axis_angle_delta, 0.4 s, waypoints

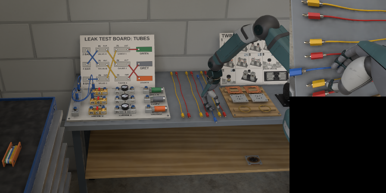R 318 -440 826, -42 42 -81, 56 -57 -59, 24, tips 15 27 124, 24 66 125, 6 66 125. Base. Camera 761 1040 1797, -5 -85 -52, -100 6 0

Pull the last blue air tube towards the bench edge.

position: 0.0 5.6 -0.2; rotation: 0.93 0.35 0.05 0.7; gripper: 2.7; thumb: 0.0 0.0 0.0; index: 0.1 0.3 0.1; middle: 0.1 0.3 0.0
base: 0.0 0.0 0.0
